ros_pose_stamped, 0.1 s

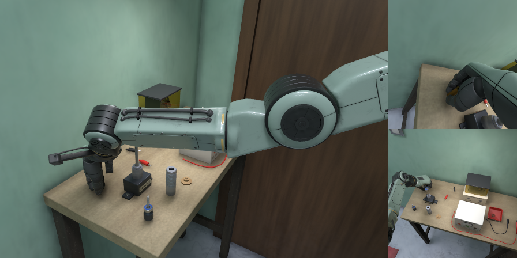R 842 188 19, 0 0 -100, 86 -52 0, 3, tips 20 44 148, 31 67 150, 8 66 150, -13 48 74. Camera 359 542 484, 44 -77 -45, -85 -52 6
pose: {position: {x: 0.8415, y: 0.1884, z: 0.0191}, orientation: {x: 0.871, y: 0.491, z: -0.001, w: 0.002}}
gripper: {position: 0.0035}
thumb: {thumb_x: 0.0197, thumb_y: 0.0441, thumb_z: 0.1479}
index: {index_x: 0.0308, index_y: 0.0669, index_z: 0.1500}
middle: {middle_x: 0.0076, middle_y: 0.0664, middle_z: 0.1498}
ring: {ring_x: -0.0132, ring_y: 0.0483, ring_z: 0.0743}

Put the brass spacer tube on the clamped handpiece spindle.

pose: {position: {x: 0.8416, y: 0.1884, z: 0.0192}, orientation: {x: 0.871, y: 0.491, z: -0.001, w: 0.001}}
gripper: {position: 0.0000}
thumb: {thumb_x: 0.0205, thumb_y: 0.0542, thumb_z: 0.1446}
index: {index_x: 0.0296, index_y: 0.0611, index_z: 0.1481}
middle: {middle_x: 0.0073, middle_y: 0.0611, middle_z: 0.1479}
ring: {ring_x: -0.0132, ring_y: 0.0493, ring_z: 0.0713}
